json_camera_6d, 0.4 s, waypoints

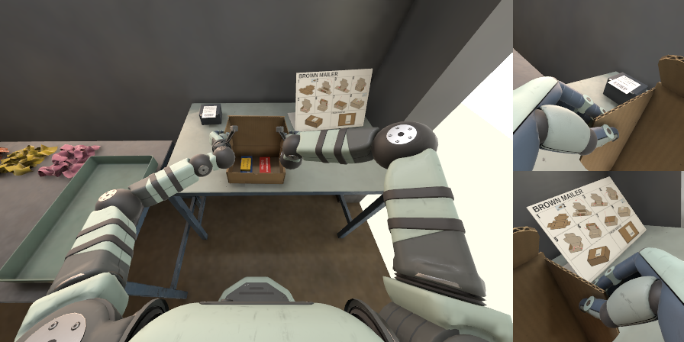R 123 -152 701, -40 -38 83, 90 -35 27, 0, tips 13 34 104, 16 45 105, 1 43 105, -10 44 100. L -124 -153 702, 37 -39 84, 91 32 -25, 0, tips 14 -34 105, 17 -44 105, 3 -43 104, -10 -42 101. Base. Head 0 52. Camera 1433, 0 -61 -79
{"right": {"position": [0.123, -0.152, 0.701], "rotation": [-0.191, -0.855, -0.483, 0.898, -0.350, 0.265], "gripper": 0.000, "thumb": [0.013, 0.034, 0.104], "index": [0.016, 0.045, 0.105], "middle": [0.001, 0.043, 0.105], "ring": [-0.010, 0.044, 0.100]}, "left": {"position": [-0.124, -0.153, 0.702], "rotation": [0.176, -0.862, -0.475, 0.914, 0.323, -0.247], "gripper": 0.000, "thumb": [0.014, -0.034, 0.105], "index": [0.017, -0.044, 0.105], "middle": [0.003, -0.043, 0.104], "ring": [-0.010, -0.042, 0.101]}, "base": [0.000, 0.000, 0.000], "head": [0.001, 0.908]}

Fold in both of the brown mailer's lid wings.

{"right": {"position": [0.101, -0.151, 0.700], "rotation": [-0.157, -0.844, -0.513, 0.909, -0.326, 0.258], "gripper": 0.000, "thumb": [0.018, 0.063, 0.089], "index": [0.016, 0.027, 0.096], "middle": [0.004, 0.033, 0.099], "ring": [-0.010, 0.042, 0.101]}, "left": {"position": [-0.103, -0.153, 0.701], "rotation": [0.150, -0.851, -0.503, 0.924, 0.302, -0.235], "gripper": 0.000, "thumb": [0.018, -0.064, 0.088], "index": [0.016, -0.027, 0.096], "middle": [0.004, -0.037, 0.100], "ring": [-0.010, -0.042, 0.102]}, "base": [0.000, 0.000, 0.000], "head": [0.000, 0.908]}
